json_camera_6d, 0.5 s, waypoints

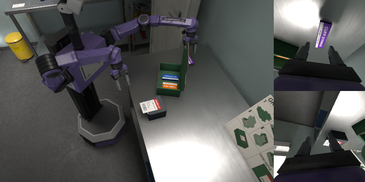R -82 -33 1083, 23 84 49, 77 -47 43, 57. L 403 -298 1366, 9 84 54, 98 -18 12, 64. Base. Camera 1891, -2 -61 -80
{"right": {"position": [-0.082, -0.033, 1.083], "rotation": [-0.592, -0.277, 0.757, 0.772, -0.465, 0.433], "gripper": 0.057}, "left": {"position": [0.403, -0.298, 1.366], "rotation": [-0.192, -0.517, 0.834, 0.978, -0.176, 0.116], "gripper": 0.064}, "base": [0.000, 0.000, 0.000]}

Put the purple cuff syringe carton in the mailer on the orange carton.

{"right": {"position": [-0.083, -0.033, 1.083], "rotation": [-0.591, -0.277, 0.757, 0.772, -0.464, 0.434], "gripper": 0.057}, "left": {"position": [0.409, -0.286, 1.379], "rotation": [-0.180, -0.522, 0.834, 0.980, -0.171, 0.104], "gripper": 0.064}, "base": [0.000, 0.000, 0.000]}
